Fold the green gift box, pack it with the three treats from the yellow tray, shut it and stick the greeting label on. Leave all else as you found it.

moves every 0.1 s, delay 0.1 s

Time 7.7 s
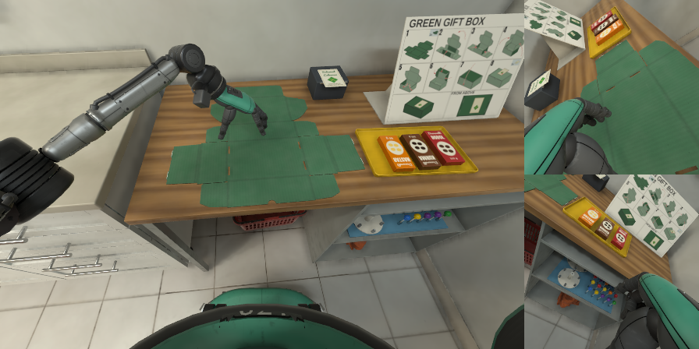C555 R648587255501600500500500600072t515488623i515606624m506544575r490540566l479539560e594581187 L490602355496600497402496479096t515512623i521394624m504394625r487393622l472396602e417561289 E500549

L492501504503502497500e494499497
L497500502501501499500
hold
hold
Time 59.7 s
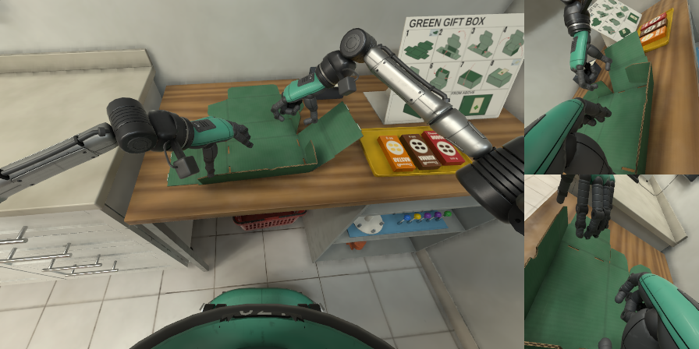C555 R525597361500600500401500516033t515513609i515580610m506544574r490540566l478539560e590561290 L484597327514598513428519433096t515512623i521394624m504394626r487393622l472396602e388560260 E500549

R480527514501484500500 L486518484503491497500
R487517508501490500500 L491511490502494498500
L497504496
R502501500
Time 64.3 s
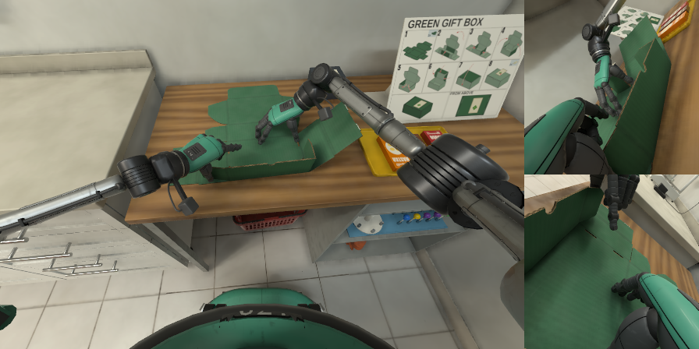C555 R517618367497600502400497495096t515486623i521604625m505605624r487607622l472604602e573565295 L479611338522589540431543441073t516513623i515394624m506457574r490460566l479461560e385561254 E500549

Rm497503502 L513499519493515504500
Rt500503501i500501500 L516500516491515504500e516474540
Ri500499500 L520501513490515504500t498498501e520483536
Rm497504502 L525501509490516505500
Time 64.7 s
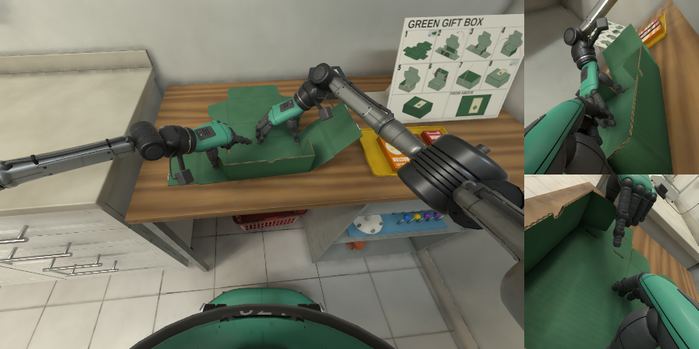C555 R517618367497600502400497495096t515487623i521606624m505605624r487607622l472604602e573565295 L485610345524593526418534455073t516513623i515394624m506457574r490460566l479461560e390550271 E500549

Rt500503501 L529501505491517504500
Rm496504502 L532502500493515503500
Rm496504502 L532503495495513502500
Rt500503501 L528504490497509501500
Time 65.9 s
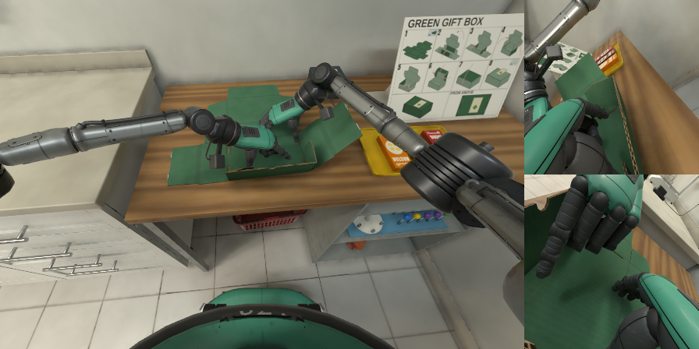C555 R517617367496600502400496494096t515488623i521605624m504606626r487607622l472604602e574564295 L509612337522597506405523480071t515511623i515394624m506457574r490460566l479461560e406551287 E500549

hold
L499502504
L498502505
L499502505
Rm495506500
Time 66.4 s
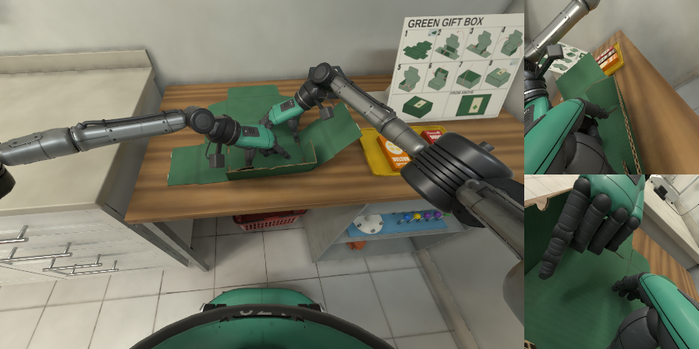C555 R517617367496600502400496494096t515488623i521605624m504606626r487607622l472604602e574564295 L508612338522597506405523480071t515511623i515394624m506457574r490460566l479461560e406552287 E500549

Lt502500500
hold
Rm496506499 L497501504t501497501i500502501
L486499516499495500500t499492501i499508502
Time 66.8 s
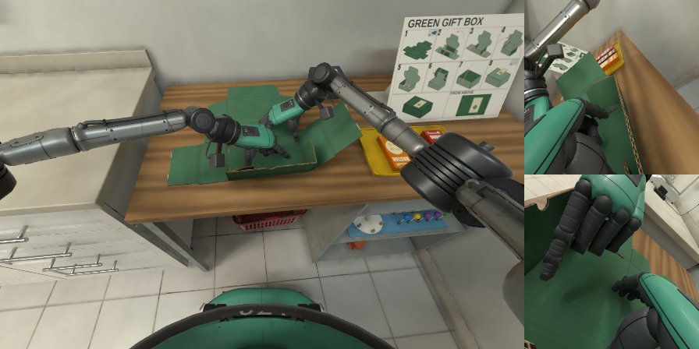C555 R517617367496600502400496494096t515488623i521605624m504606625r487607622l472604602e574564295 L508612338522597506405523480071t516512623i515394624m506457574r490460566l479461560e406552287 E500549

R499515500 L473496527499490500500t499487501i499512502
R499514500 L464496528500485499500t500487499i500511500
R500511500t500503501m497504501 L459497521501483499500t500489495
R500502499 L458499512503482499500t500489488i500502497e474487479
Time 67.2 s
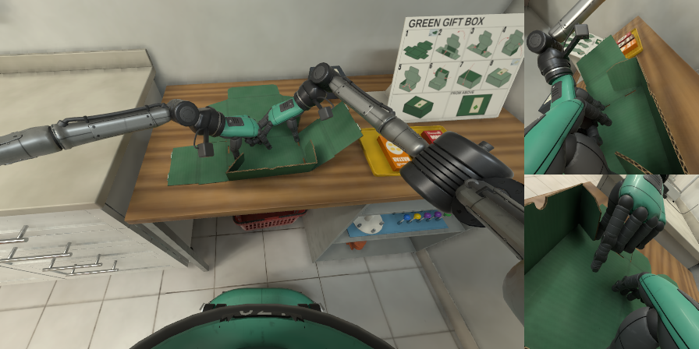C555 R517618366497600501400497495096t515487623i521605624m502610624r487607622l472604602e574564295 L497611347521597509409523464049t515497624i515410627m506457574r490460566l479461560e402550284 E500549

R498493497m498501502 L460501507505483499500t500495493i500505490e475487478
R492489491499500498500m499499502 L464504514505485501500t500498494i500505492e484493484
R488488484t500499500m502496501 L467506525503488504500t500498494i500504492e496497496
R485494478m503495500 L469509535502490507500t500497494i500504492e505498506
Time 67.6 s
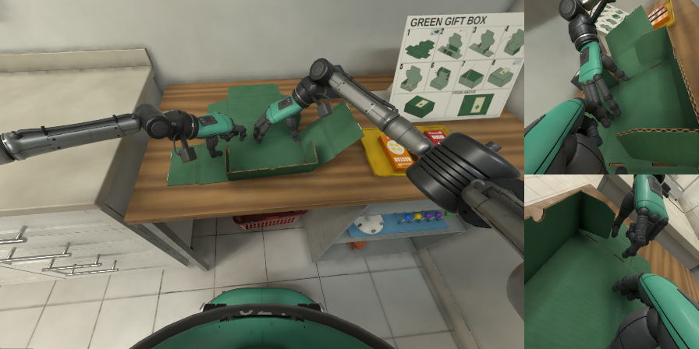C555 R515614363499600500400499495096t515490624i521605624m500611626r487607622l472604602e576563294 L481611352518597519420526446038t516489614i515416618m506457574r490460566l479461560e393546275 E500549

R483499476t500498499 L470511542502491509500t500496497i500502500r500500499
R481500475m502498499 L470512545501491510500t500493498i501506500m500500498r500500497l500500498
R482500476 L470512544501491509500t500499500i500501499m500499500r500499500l500501500
R485503479 L475511537501492508500t500497500i501505496m500500499r500500499l500500499
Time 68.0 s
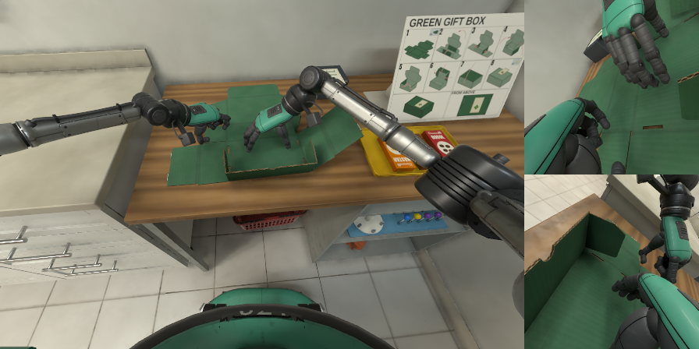C555 R508613353500600501400500495096t515488623i521605624m504606625r487607622l472604602e580567291 L467616370503597522425517436029t516483609i516421615m506457573r490460565l479461558e397546279 E500549

R489506484 L482511527501494506500t500495500i501507497m500500497r500500497l500499498
R494510491 L491510515t500493499r500500497l501500497
R498513497 L497509505t500505500i499495499m500500502r500500502l500500502
R499515500 L500508500r500500502l500500502
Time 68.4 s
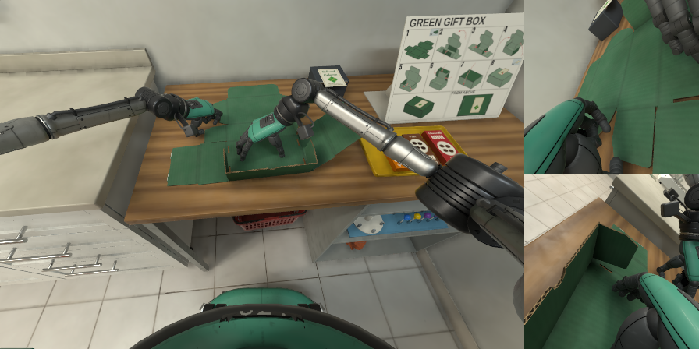C555 R504616347500600500400500495096t515488623i521605624m504606625r487607622l472604602e581569289 L460620380495597523429513431021t515478609i517428611m506456571r490460562l479461557e403548284 E500549

R500516500 L500507500r500500502l500500502
R501516500m499502501 L499507500500500501500r500500501l500500501
Rm499502502 L499505501
Lt500503501r500500501
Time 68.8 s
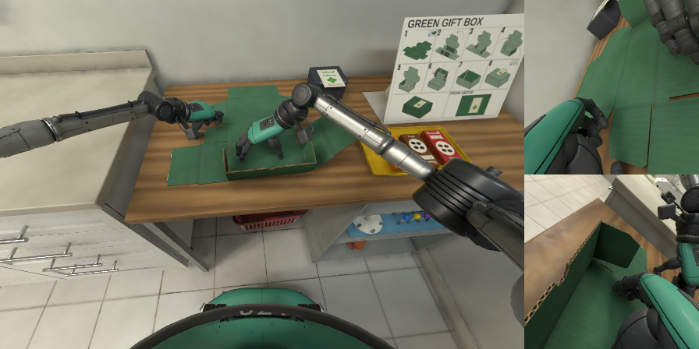C555 R503618349497600502400497495096t515487622i521605624m505605624r487607622l472604602e581571289 L460622380494597524429513431031t515484609i515419611m506456574r490460565l478461559e403549286 E500549

Rm498503502 Lt500504501
Rm498504502 Lt500505501
Rt501502500m498504502
Rm498505502 Lt501505502
Rm498505502
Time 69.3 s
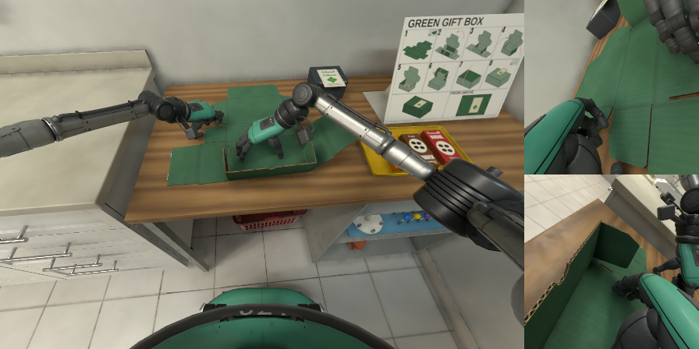C555 R503617349496600502400497495096t515487622i521605624m505605625r487607622l472604602e581571289 L460622380494597524429512431033t515486608i515419611m506456574r490460566l478461560e403549286 E500549

Rt501503501m497505502
Rt501504502 Lt501505502
Rt501505502
Rt501506501m497505501
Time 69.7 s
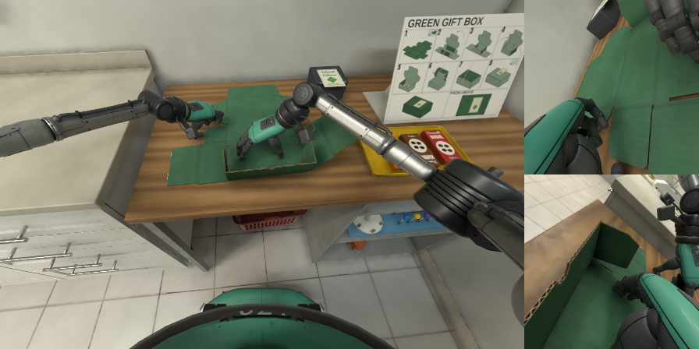C555 R503617349496600502400496494096t515488623i521605624m505605626r487607622l472604602e581571289 L460622380494597524429512431033t515486609i515419611m506456574r490460566l478461560e403549286 E500549

Rt501505501m497506501
hold
Rt501504500
Rt501503501m496506500
Rt501504501 Lt502505502
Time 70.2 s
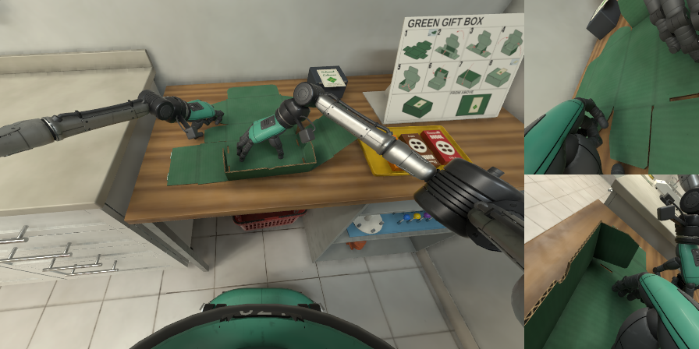C555 R503617349496600502400496494096t515489622i521605624m505606626r487607622l472604602e581571289 L460622380494597524429512431034t515487609i515419611m506456574r490460566l478461560e403549286 E500549

Lt502505501
Rt502505501
Rt502504501m496506499
Lt502504501
R499516500m496506499
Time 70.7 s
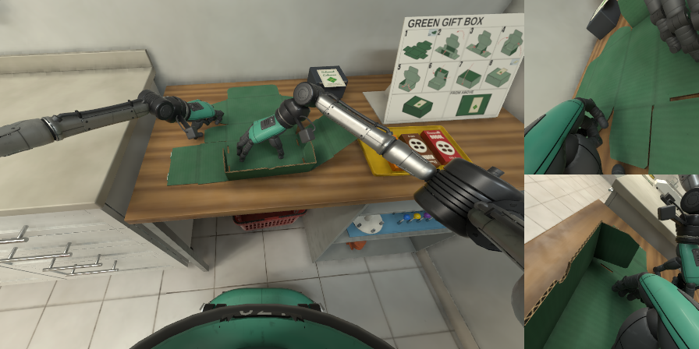C555 R503617349496600502400497494096t515489622i521605624m504607625r487607622l472604602e581571289 L460622380494597524429512431034t515487609i515419611m506456574r490460566l478461560e403549286 E500549

L502506500
L506506499t501503501
Rm498503501 L507506499e502498502
Rm498502501 L505505500
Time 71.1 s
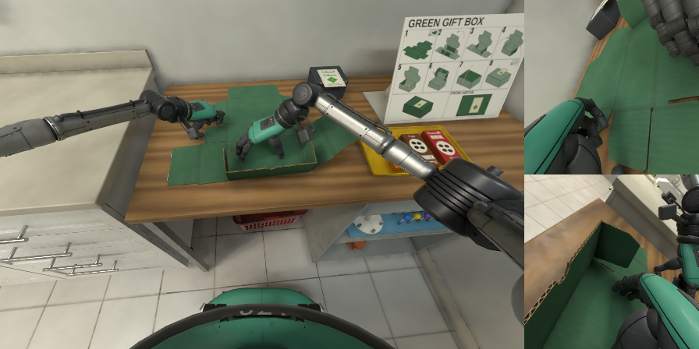C555 R503617349497600502400497494096t515488622i521605624m503609624r487607622l472604602e581571289 L461622380493597524429512431036t514489609i515419611m506456574r490460566l478461560e403549286 E500549

L504505501
Rm498501501 Lt504500501
Rm499501502 L502504502t504499501
L502502502t505499501
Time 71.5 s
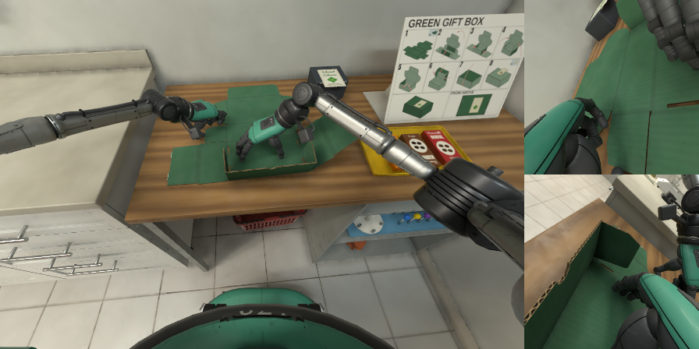C555 R504617349497600502400497494096t515488622i521605624m503608624r487607622l472604602e581571289 L462621380493597524429512431036t514489609i515419611m506456574r490460566l478461560e404548287 E500549

Rm499500502 L502501502t505498501
L502499501
L503493501
Rm499500502 L504485502t504498499
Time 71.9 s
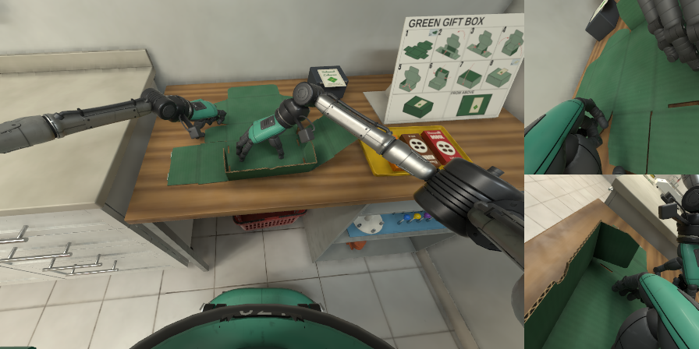C555 R503617349497600502400497494096t516488622i521605624m504608625r487607622l472604602e581571289 L462621380493597523429512431036t515489611i515419611m506456574r490460566l478461560e404548286 E500549

Rm499499502 L509479503
L514477503500500499500t504498498
L520478504
Rm499499501 L525481505t504497498
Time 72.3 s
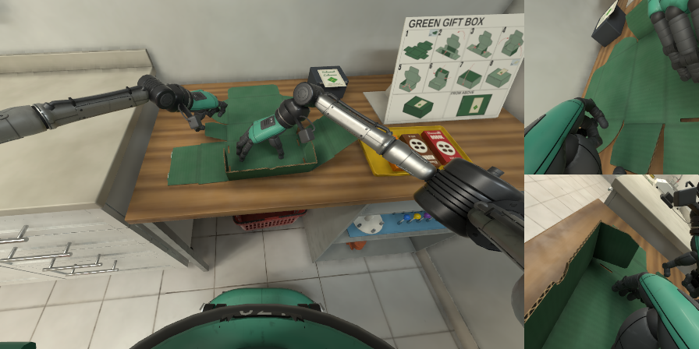C555 R504617349496600502400497495096t516488622i521605624m504607625r487607622l472604602e581571289 L465612380493597524429512431037t515490611i515419611m506456574r490460566l478461560e403545287 E500549

L530489505t504497498
Rt500504501 L535497506e518497513
L538508508
Rt501504501m500499502 L537519508
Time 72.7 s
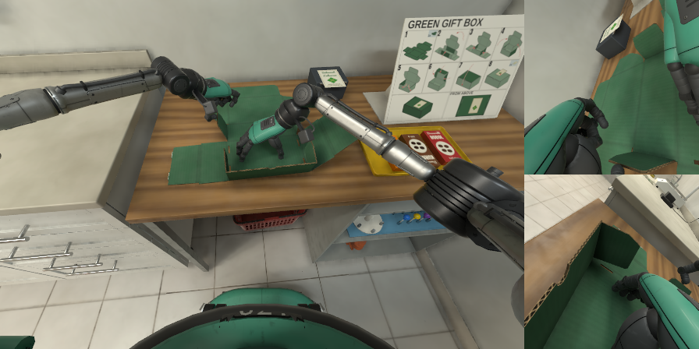C555 R504617349497600502400497495096t515488622i521605624m503607625r487607622l472604602e581571290 L477604382494597524429513431034t516487608i515419611m506456574r490460566l478461560e408542291 E500549

Rm501498502 L532529508t503501502
L525533507t502505503
L522524507t501503502
Rm499497502 L517520504t500502501
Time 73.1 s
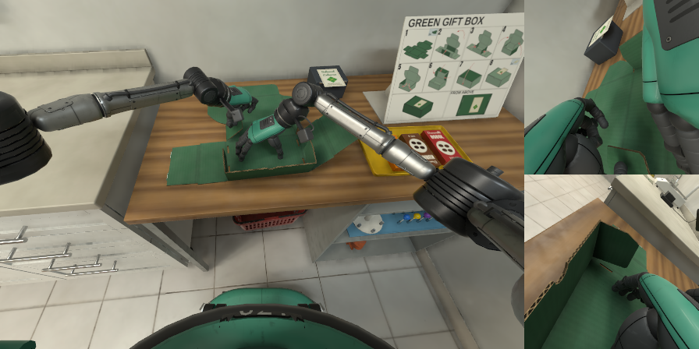C555 R503617348497600502400497495096t517489623i521605624m505608625r487607622l472604602e581571288 L490613383493597523429512431034t519487609i515419611m506456574r490460566l478461560e418546295 E500549

Rm499497502 L511515503t499501500
Lt498500500
Rm500496502
hold
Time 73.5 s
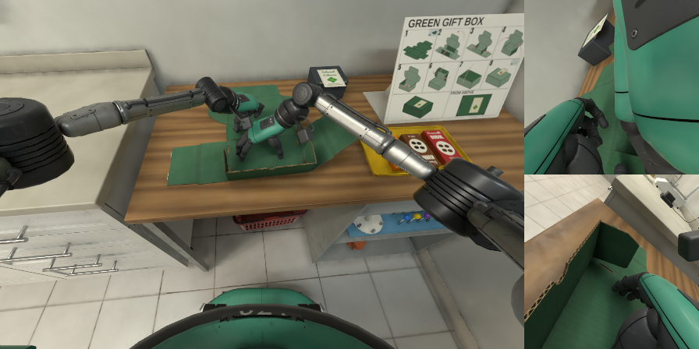C555 R503617349497600502400497495096t516489623i521605624m504608625r487607622l472604602e581571289 L494618384494597524429512431035t518488610i515419611m506456574r490460566l478461560e423550297 E500549

Rm499496502
Rt499504501 Lt499500499
Rm499495502 Lt499499499
hold
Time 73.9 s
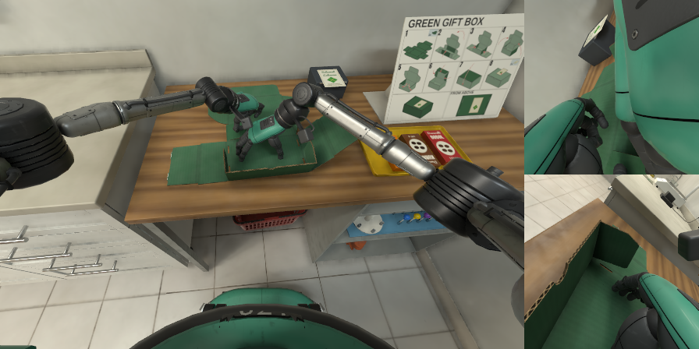C555 R503617349497600502400497495096t516488622i521605624m504607625r487607622l472604602e581571289 L494617384494597524429513431035t517488609i515419611m506456574r490460566l478461560e423550297 E500549

hold
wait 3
Rt499504500 Lt501500500
Rm500495502
hold
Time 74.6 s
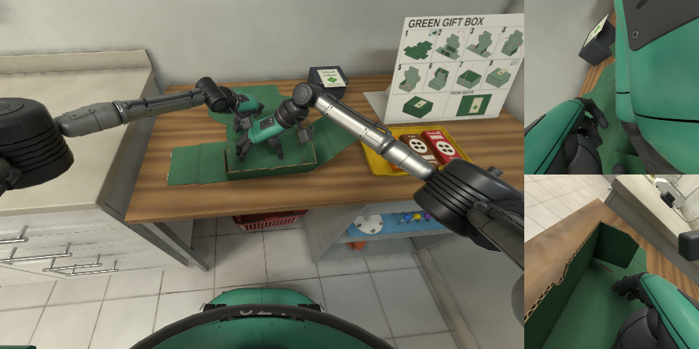C555 R503617349497600502400497495096t516488622i521605624m504607625r487607622l472604602e581571289 L494617384494597524429513431034t517487609i515419611m506456574r490460566l478461560e423550297 E500549

Rt498504501 Lt501500501
hold
Rm500494503 Lt500500501
Rt498505501
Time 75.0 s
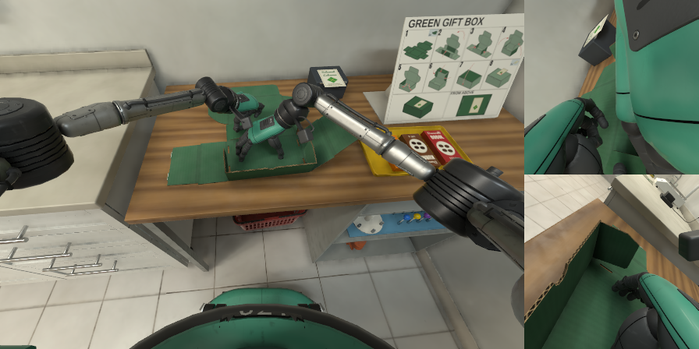C555 R503617349497600502400497495096t516487622i521605624m504607625r487607622l472604602e581571289 L494617384494597524429513431034t518487609i515419611m506456574r490460566l478461560e423550297 E500549

hold
hold
Lt499500500
L498499501
L488487500
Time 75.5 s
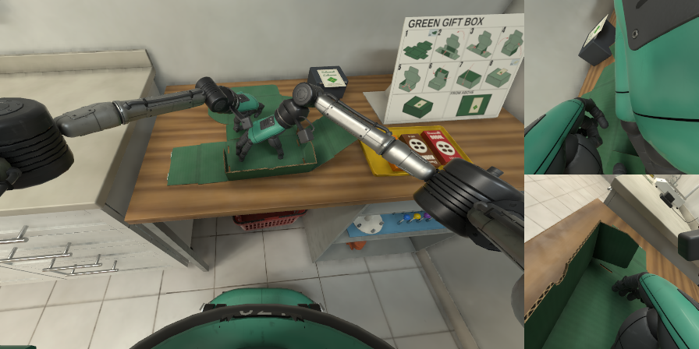C555 R503617349497600502400497495096t516488622i521605624m504607625r487607622l472604602e581571289 L494617384494597524429513431034t517487610i515419611m506456574r490460566l478461560e423550297 E500549

Rm500493502 L477473498e476482494
Rt497504501 L467470494
L463474489t499500500
L463478480499500499500
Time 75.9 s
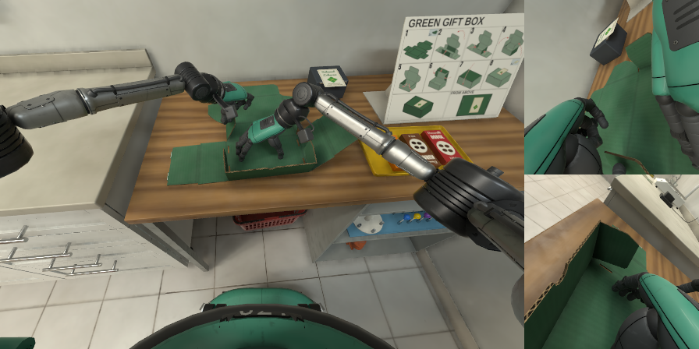C555 R503617349496600502400497495096t516487622i521605624m504607625r487607622l472604602e581571289 L483607382494597524429513431034t516487610i515419611m506456574r490460566l478461560e414544294 E500549

L466483471498499499500
Rt497506501 L470497462497496498500
L473511458496493496500
L475519456495492495500e469502465
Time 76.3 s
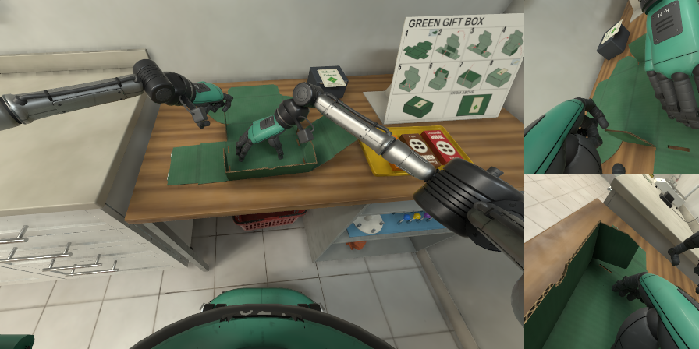C555 R503617349496600502400497495096t515488622i521605624m504607625r487607622l472604602e581571289 L470602368495597522432513428034t516487610i515419611m506456574r490460566l478461560e398541283 E500549

L476521455495492495500e472501464
L476523454495491495500
L476524455495491495500
L476523456495492495500
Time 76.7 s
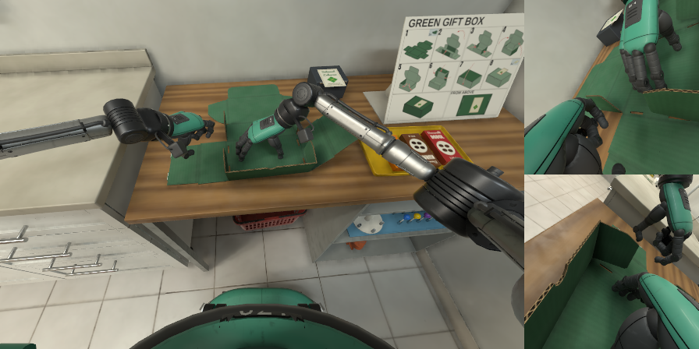C555 R503617349497600502400497495096t515488622i521605624m504607625r487607622l472604602e581571289 L459610348500599517443514419034t516487610i515419611m506456574r490460566l478461560e386542267 E500549

Rm500493503 L477522458496492495500
L482519467496494496500
L489517479497496497500
L495515492
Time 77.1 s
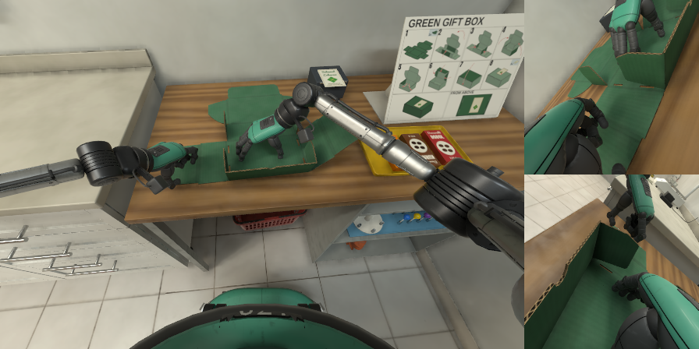C555 R503617349496600502400497495096t515488622i521605624m504607625r487607622l472604602e581571289 L451618332505599512452513413034t516487610i515419611m506456574r490460566l478461560e379542252 E500549

Rt498504501m500493502 L498514499
L499509502
hold
hold
hold
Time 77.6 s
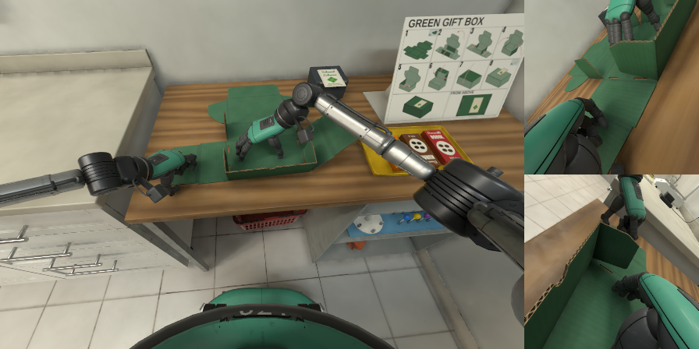C555 R503617349496600502400496495096t514488622i521605624m504606625r487607622l472604602e581571289 L450622330506599511453513412033t515486609i515419611m506456574r490460566l478461560e378543250 E500549

Rt499505501
Lt499502501
hold
hold
Lt500502502
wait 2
Rm501493502
hold
Rt500504500 Lt500502502
Rt500504501
Rm501492503
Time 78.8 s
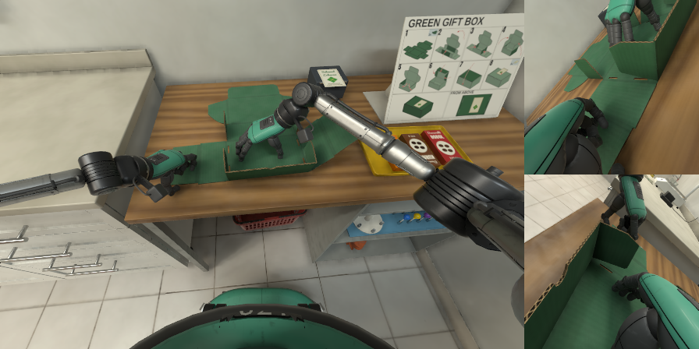C555 R503617349497600502400497495096t515488622i521605624m504607625r487607622l472604602e581571289 L450622330506599511453513412033t515486609i515419611m506456574r490460566l478461560e378543250 E500549

Rt500505502
hold
Lt500503502
Rt499504500
hold
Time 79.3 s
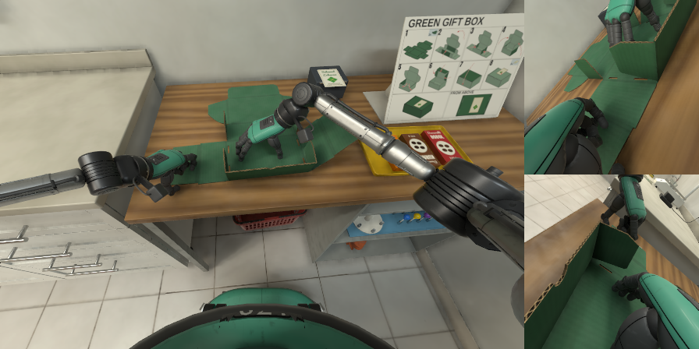C555 R503617349496600502400496495096t515488623i521605624m504606625r487607622l472604602e581571289 L450622330506599511453513412033t515486609i515419611m506456574r490460566l478461560e378543250 E500549

L499505502
Rm500493502 L499505503
Rt500504501 L498505505
L497505508
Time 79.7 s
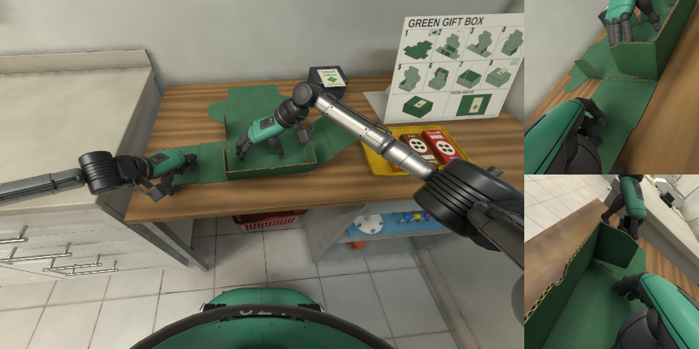C555 R503617349497600502400497495096t515489622i521605624m504607625r487607622l472604602e581571289 L451622330506599511453512412034t515487610i515419611m506456574r490460566l478461560e378543251 E500549

L496505509
L496506510
L496506510t498500501
L497506508
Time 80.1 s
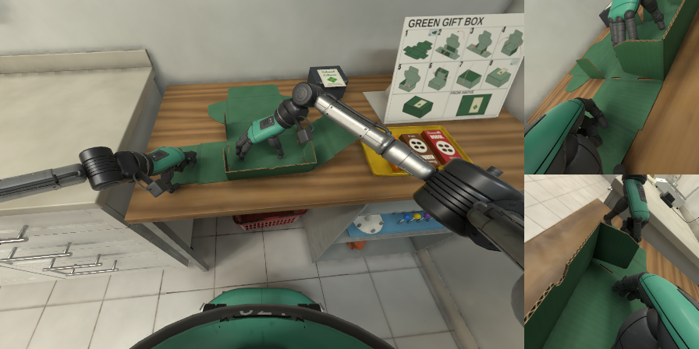C555 R503617349497600502400497495096t515488622i521605624m504607625r487607622l472604602e581571289 L450621333506599511453512412035t517488610i515419611m506456574r490460566l478461560e379543252 E500549

Rm501492502 Lt497500501
Lt497499501
hold
Rt501504501
Lt496498500
hold
Rm502492503 L498504505
L498502505500501501500t497498500
Rt501504501 L498499505
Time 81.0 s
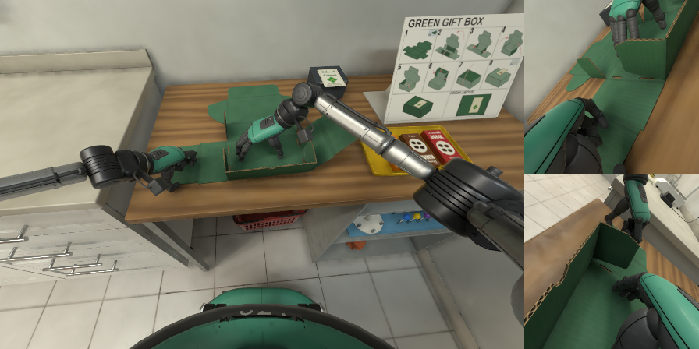C555 R503617349497600502400497495096t515488622i521605624m504606625r487607622l472604602e581571289 L450622333506599510454512412035t517488609i515419611m506456574r490460566l478461560e379543252 E500549

L499498505501500501500
L499495505501500502500
L500493505500501503500t497497499
L501490505500501504500
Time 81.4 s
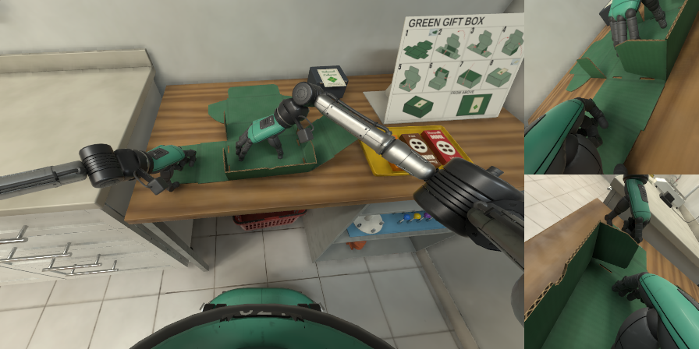C555 R503617349496600502400497495096t516488622i521605624m504607625r487607622l472604602e581571289 L450621333504599511453511412035t518488610i515419611m506456574r490460566l478461560e379543252 E500549

L502487505499500506500
Rm501492502 L503484505499500507500t497496498
L505482505499501508500
L507480505499501510500
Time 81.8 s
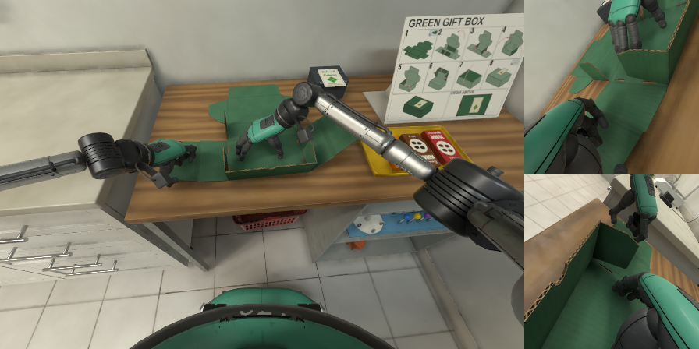C555 R503617349496600502400497495096t516488622i521605624m504607625r487607622l472604602e581571289 L450615333496599510453507412035t518488610i515419611m506456574r490460566l478461560e379542254 E500549

Rm501492502 L510478506499500511500
L512478506498500511500
L515478507498501511500t497497498
L518479507498501512500
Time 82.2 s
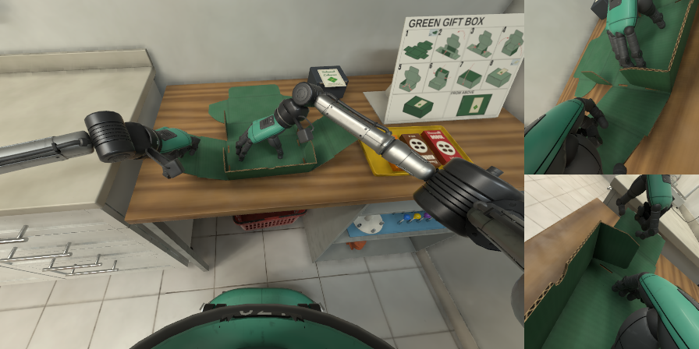C555 R503617349497600502400497495096t516488622i521605624m504606625r487607622l472604602e581571289 L453607334482598508452498412034t517487610i515419611m506456574r490460566l478461560e382541260 E500549

Rt500504501 L520480507498500513500
L523481508498500513500
L525483509498500513500
L526486508498501513500
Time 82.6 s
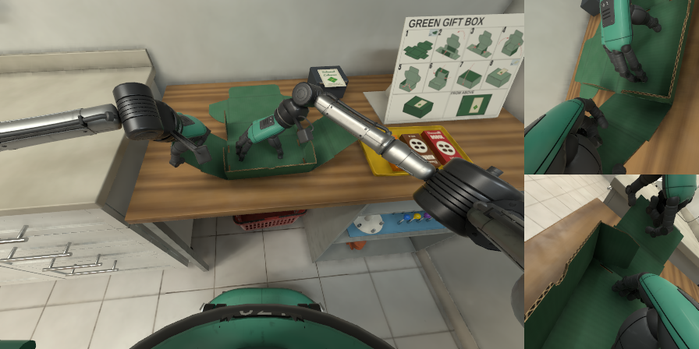C555 R503617349497600502400497495096t515488622i521605624m504606625r487607622l472604602e581571289 L461598335465593505454487412034t516487609i515419611m506456574r490460566l478461560e389540273 E500549

Rt500504501 L527488508498501513500t499496498
L528491509498500513500
L529493509498500513500
L527496508498500512500
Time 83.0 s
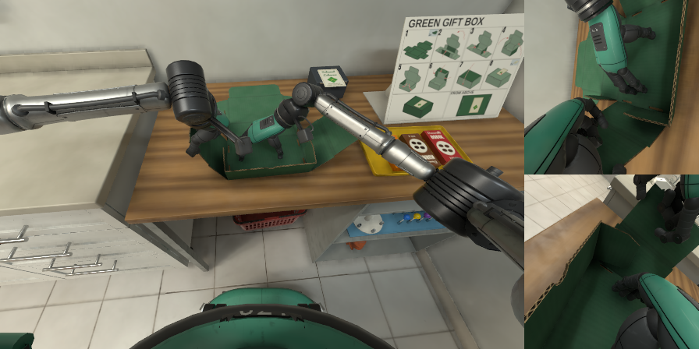C555 R503617349497600502400497495096t515488622i521605624m503606625r487607622l472604602e581571289 L471592336448585503457477413035t517488609i515419611m506456574r490460566l478461560e404539288 E500549

L522499508499501509500
L518501507499501507500t498496498
Rm503492503 L516502507499500507500
L511502507499500506500
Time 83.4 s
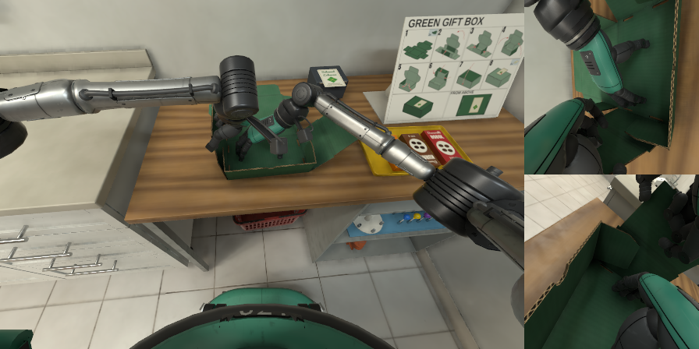C555 R503617349497600502400497495096t515489622i521605624m503607625r487607622l472604602e581571289 L480591337437577502460470413034t518487609i515419611m506456574r490460566l478461560e417539297 E500549

L505501506
Lt498496499
hold
Lt497496499
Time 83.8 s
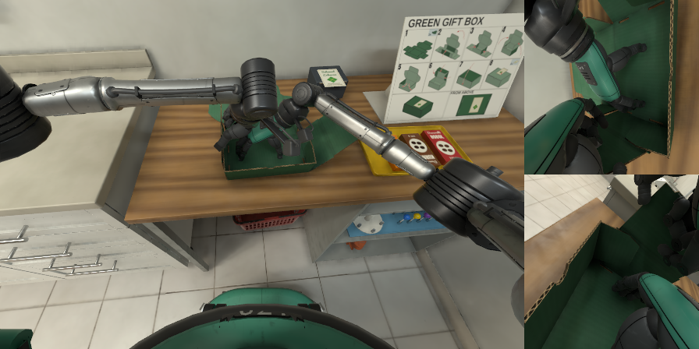C555 R503617349497600502400497496096t515489623i521605624m504607625r487607622l472604602e581571289 L483591337433574501462467413034t518487608i515419611m506456574r490460566l478461560e423538299 E500549

hold
Lt497496499
hold
hold
Rm503491502
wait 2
Lt496496500
hold
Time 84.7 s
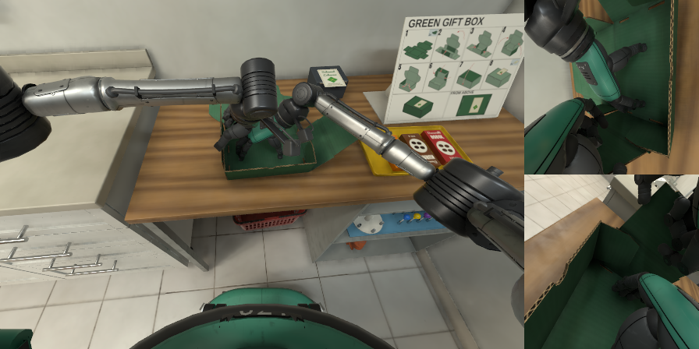C555 R503617349497600502400497496096t515489623i521605624m504607625r487607622l472604602e581571289 L483591337433574501462467413034t518487609i515419611m506456574r490460566l478461560e423538299 E500549

hold
Lt496495499
hold
Rm503491502 Lt497494498
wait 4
